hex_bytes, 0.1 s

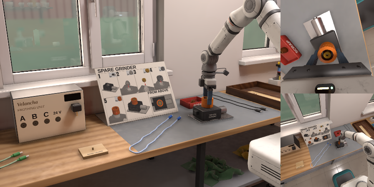R 337 429 1381, 0 100 0, 8 0 -100, 58. Base. Camera 525, 0 27 96, 100 2 0

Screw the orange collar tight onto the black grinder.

7FE7FD8018047FDA88932800800800
